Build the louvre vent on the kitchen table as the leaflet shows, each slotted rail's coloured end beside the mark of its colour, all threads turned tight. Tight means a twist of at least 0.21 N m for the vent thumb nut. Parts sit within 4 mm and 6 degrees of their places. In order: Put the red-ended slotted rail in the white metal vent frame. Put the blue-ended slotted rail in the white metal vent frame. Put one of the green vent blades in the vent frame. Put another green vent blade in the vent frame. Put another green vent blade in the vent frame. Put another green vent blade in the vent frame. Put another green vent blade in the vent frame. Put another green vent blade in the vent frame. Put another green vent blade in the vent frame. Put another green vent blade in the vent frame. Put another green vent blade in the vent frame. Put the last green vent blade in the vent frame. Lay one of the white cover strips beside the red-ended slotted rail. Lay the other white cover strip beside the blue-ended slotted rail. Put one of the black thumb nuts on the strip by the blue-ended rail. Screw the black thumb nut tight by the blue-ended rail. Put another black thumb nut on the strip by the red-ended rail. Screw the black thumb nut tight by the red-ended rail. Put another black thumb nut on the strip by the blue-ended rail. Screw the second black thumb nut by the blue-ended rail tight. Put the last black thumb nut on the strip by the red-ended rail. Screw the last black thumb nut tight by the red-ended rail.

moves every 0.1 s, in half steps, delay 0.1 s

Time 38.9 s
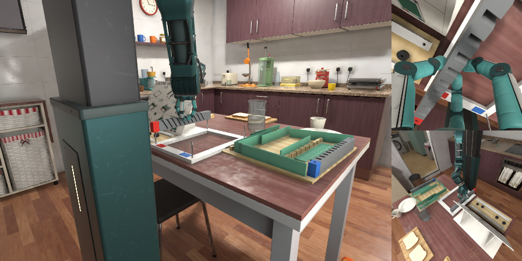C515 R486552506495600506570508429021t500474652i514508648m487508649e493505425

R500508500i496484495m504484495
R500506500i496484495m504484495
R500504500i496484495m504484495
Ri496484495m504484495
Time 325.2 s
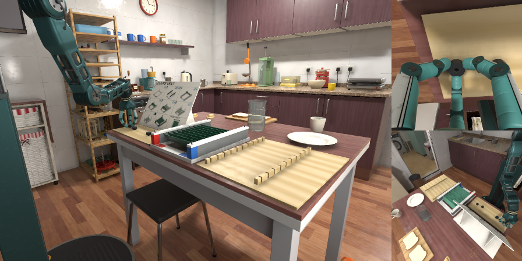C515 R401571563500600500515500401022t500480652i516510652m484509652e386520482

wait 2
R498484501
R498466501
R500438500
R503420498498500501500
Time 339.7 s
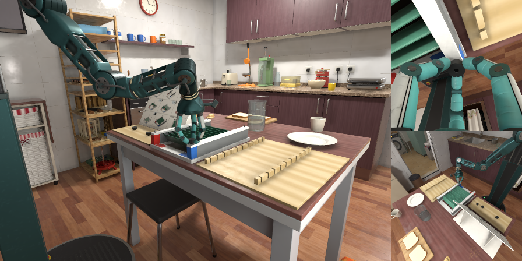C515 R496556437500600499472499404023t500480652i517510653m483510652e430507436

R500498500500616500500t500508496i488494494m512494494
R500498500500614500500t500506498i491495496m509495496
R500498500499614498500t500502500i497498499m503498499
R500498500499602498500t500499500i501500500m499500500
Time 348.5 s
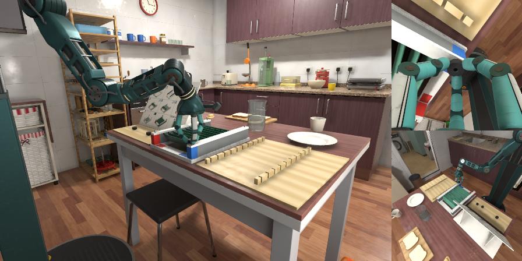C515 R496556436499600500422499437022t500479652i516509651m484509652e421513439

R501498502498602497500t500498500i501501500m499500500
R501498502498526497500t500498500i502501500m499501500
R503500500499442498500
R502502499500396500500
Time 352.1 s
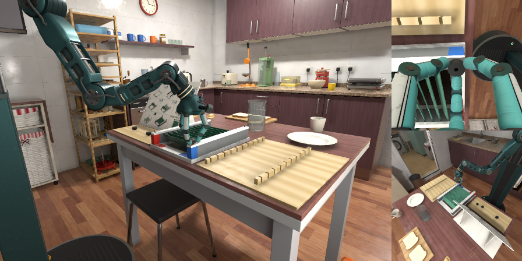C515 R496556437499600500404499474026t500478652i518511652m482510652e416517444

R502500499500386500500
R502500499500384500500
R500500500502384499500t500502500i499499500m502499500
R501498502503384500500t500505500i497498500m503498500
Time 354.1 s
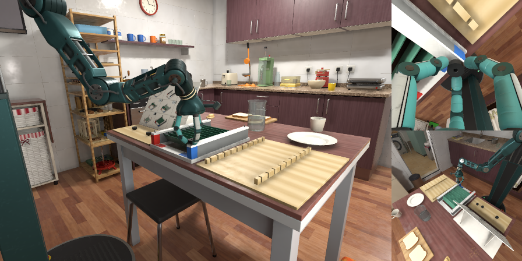C515 R496556436500600499451500413029t500476653i520511652m481511652e423512438

R500498500501392502500t500506500
R500498500501430502500t500499500i496498500m501499500
Rt500503498i497498498m504498498
R500500500500496500500t500506497i492496496m508495496
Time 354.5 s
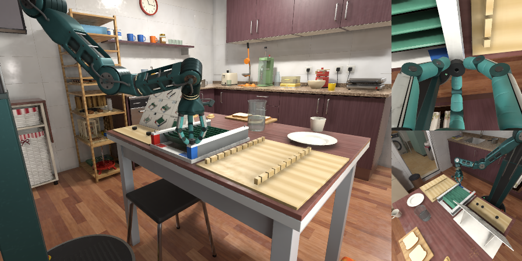C515 R496556437500600500511500401025t500479653i518510653m482510653e434503436

Rt500511496i489494494m512493494
R498500501500508500500t500510496
R500500500500546500500
R500500500500586500500
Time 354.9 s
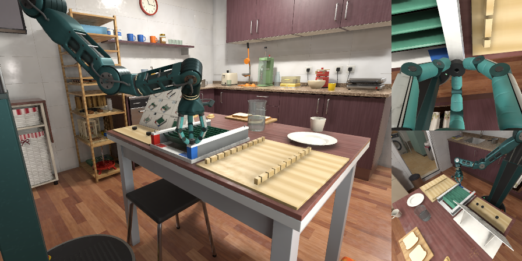C515 R496556437500600500507500400022t500480652i517510652m483510652e434503436

R500498500499610498500
R499498498499616498500
R500500500500616500500
R500500500500616500500t500507497i492495496m508495496
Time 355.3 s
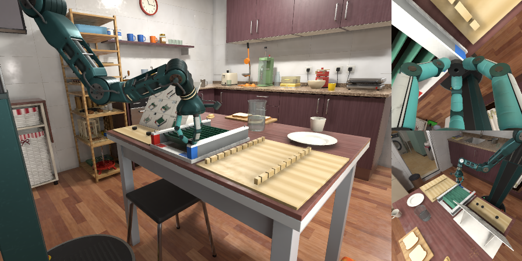C515 R496556437499600500436499423022t500480652i517510652m483510652e424512438

R500498500499614498500t500502499i497498499m503498499
R500498500499600498500t500499500i501500500m499500500
R500500500499524498500t500499500i501501500
R500500500500442500500t500498500i502501500m499501500
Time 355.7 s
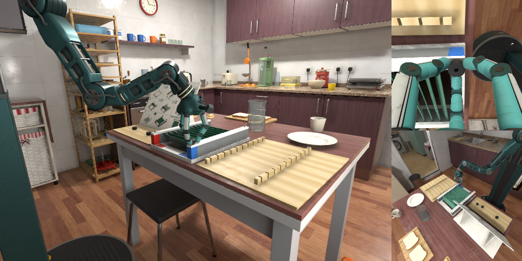C515 R496556437500600500401500484025t500479652i518510652m482510653e416517444

R499500498500396500500t500498500m499501500
R500500500500386500500
R500500500500384500500
R501500502501384502500t500503500i498499500m503498500
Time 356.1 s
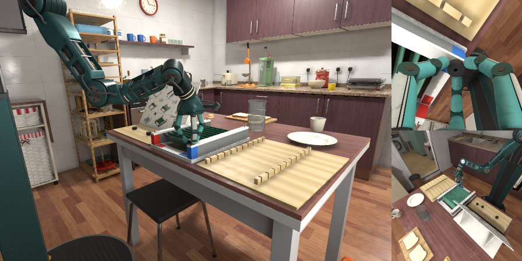C515 R496556436500600499435499424028t500477652i519511652m481511653e420514440

R500500500503384500500t500505500i496498500m505497500
R500498500503400500500t500505500
R500498500501476502500t500501499i498499499m503498498
R500500500500558500500t500505497i494497497m507496496
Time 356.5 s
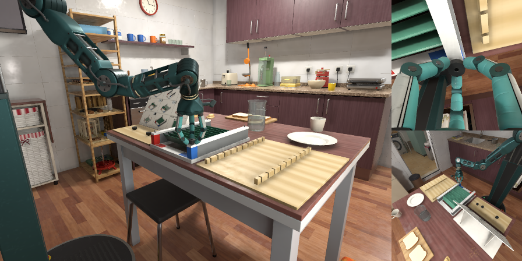C515 R496556437500600500501500400025t500479653i518510653m483510654e431506436

R500500500500604500500t500508496i490494495m511493494
R498498501500614500500t500507497i492495496m510494495
R500498500500616500500t500508497i491495496m510494495
R500498500499616498500t500506497i493496496m508495496
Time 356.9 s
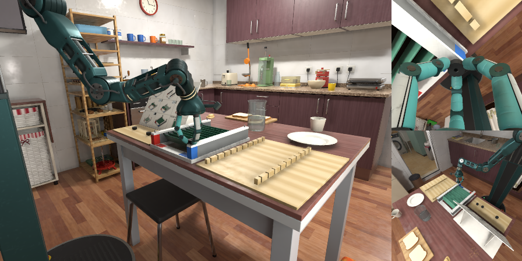C515 R496556437499600500436499423023t500479652i517510652m484509652e424512438

R500498500499616498500t500502499i498499499m503498499
R500498500499600498500t500499500i501500500m499500500
R500498500499526498500t500499500i501501500m499501500
R500500500500442500500t500498500i502501500m499501499
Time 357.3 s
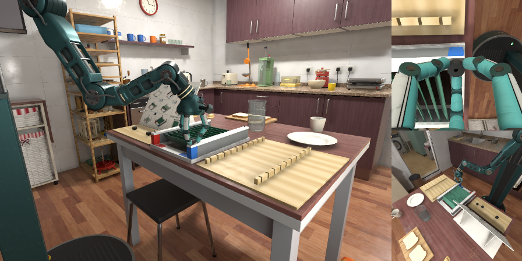C515 R496556437500600500401500484025t500478652i517510652m482510653e416517443

R500500500500394500500t500498500
R500500500500384500500m499501500
R500500500500384500500
R501500502503384500500t500503500i498499500m502499500
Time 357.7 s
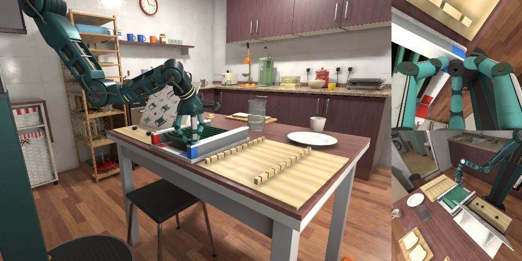C515 R496556436500600499435499424028t500476652i519511652m481511652e421514440

R501500502503384500500t500505500i496498500m504497500
R500498500501400502500
R500498500501476502500t500501500i499500500m501499500
R500500500501558502500t500504498i495497497m505497497
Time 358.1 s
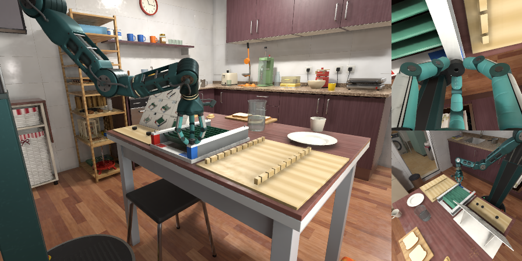C515 R496556437500600499501499400025t500479653i518510653m482510653e431505436

R498500501500604500500t500507496i491495495m510494494
R498500501500614500500
R498498501499616498500t500508497
R500498500499616498500t500506498i493496497m507496497
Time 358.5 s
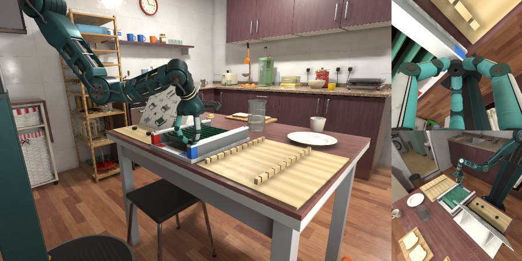C515 R496557436499600500437499423023t500479652i516509652m483510652e424512438

R500498500499616498500t500502499i498499499m502499499
R500498500499600498500t500499500i501500500m499500500
R501498502499526498500t500498500i502501500m499501500
R501498502499442498500t500498500i502501500m499501500
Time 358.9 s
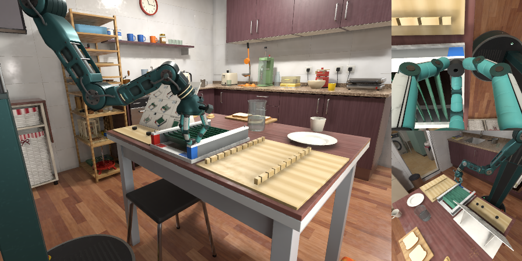C515 R496556437499600500401499484025t500478652i517510652m482510653e416517443

R500500500500396500500
R502500499500384500500t500500499
R500500500503384500500t500501500
R500500500503384500500t500502500i498499500m503498500
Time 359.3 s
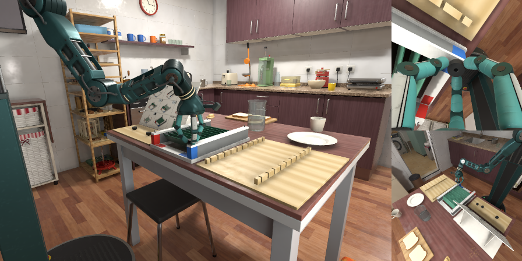C515 R496556437500600499435499424028t500477652i519511652m481511653e421514440

R500500500501384502500t500503501i497498501m505497500
R500498500500400500500t500504501
R501498502502474499500t500501500i499500500m502499499
R500500500500558500500t500504498i495497497m506496497
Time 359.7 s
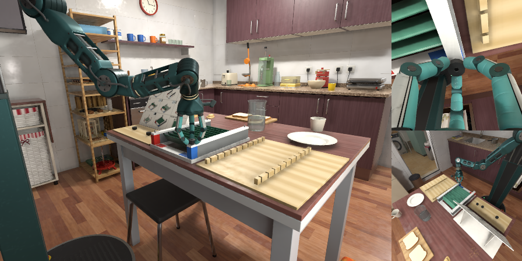C515 R496556437500600499501499400025t500479653i518510653m483510654e431505436

R500500500501606502500t500507496i490494494m511494494
R498500501500616500500t500509495i490494494m512493493
R501500502500616500500
R501498502499616498500t500507497i493496496m509495495
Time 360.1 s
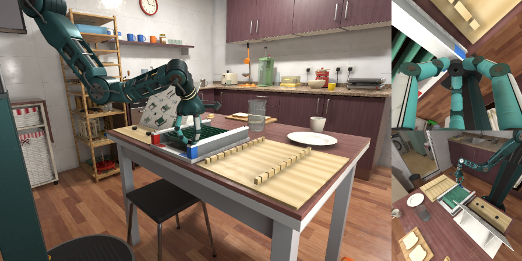C515 R496557436499600500436499423022t500479652i516509652m484509652e424512438

R500498500499616498500t500502500i498499499m503498499
R500498500499600498500t500499501i501500501m500500501
R501498502499524498500t500498500i501501500m499501500
R500500500500442500500t500498500i502501500m499501500
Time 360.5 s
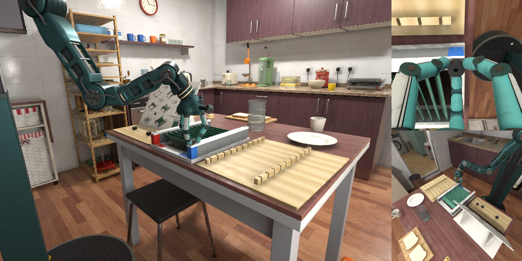C515 R496556437499600500402499480024t500478653i517510652m483510653e416517443

R500500500500396500500t500498500
R502500499502384499500m499501500
R500500500502382499500
R500500500501382502500t500503500i498499501m504498500
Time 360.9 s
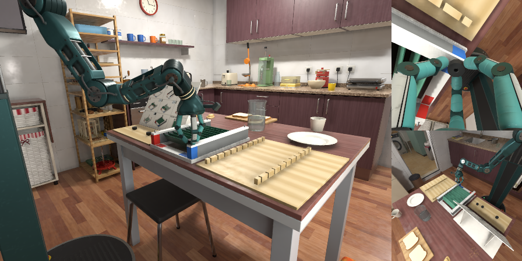C515 R496556436500600499434500425028t500476653i519511652m481511653e420514440

R500500503501384502500t500505500i497498501m501499500
R501498502501400502500t500505500i496498500
R500498500501474502500t500501500i499499500m503498499
R499500498501558502500t500504498i495497497m508495496
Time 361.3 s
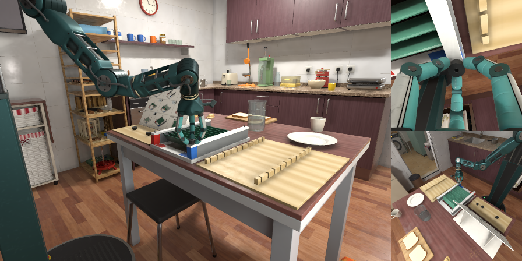C515 R496556437500600499501499400025t500479653i518510653m481511654e431506436

R497500500500606500500t500507496i491495495m513492494
R498500501500614500500t500509495i489494494m513492493
R498500501500614500500t500510495i489494494m513492493
R498498501500616497500t500507497i492495496m510494495
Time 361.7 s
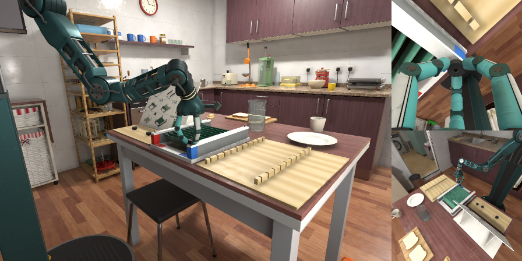C515 R496557436499600500436499423022t500479652i516509652m484509653e424512438

R498498501499616498500t500502500i497499499m503498499
R501498502499608498500t500499500i501500500m499500500
R501498502499570498500t500499500i502501500m499501500
R501498502499528498500t500498500i502501500m499501500
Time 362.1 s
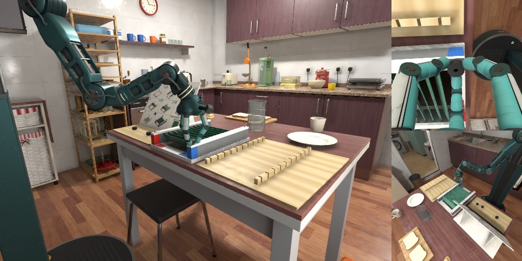C515 R496556437500600500401500489025t500478653i517510652m482510653e416517444

Rt500497500i502501500m499501500
Rt500498500
R500500500500492500500t500500499m499501499
R497502500501454502500t500501500
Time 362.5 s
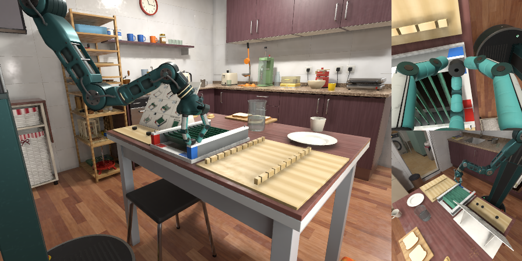C515 R496556437500600500400500494029t500476652i519511653m481511653e415517445

R497502500501414502500m499501500
R500500500500390500500i501500500m499501500
R502498499502384499500
R502500499502384499500
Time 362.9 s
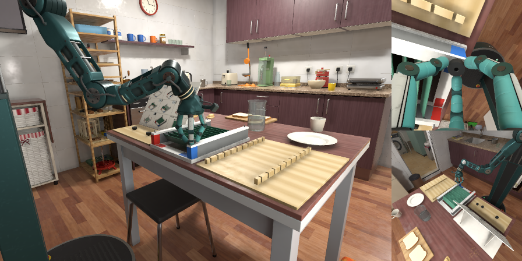C515 R496556437500600499421499439030t500477652i520511653m480512653e418515441

R502500499500384500500t500503500i497498500m503498500
R500500500500384500500t500505500i495497500m505497500
R502498499501400502500t500505500
R500498500501476502500t500500499i499500500m505497500
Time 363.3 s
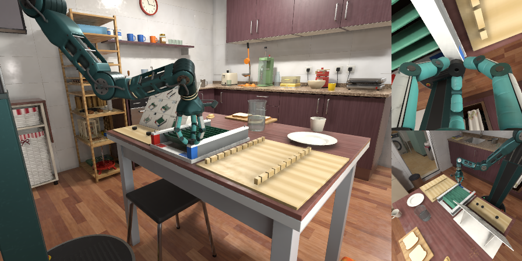C515 R496556437501600499490499401025t500479653i518511653m482510653e429508437

R500500500500558500500t500504498i496498498m504498498
R498500501500606500500t500507497i492495496m508495496
R498500501500616500500t500511496i488493494m512493493
R500500500500616500500i488493494
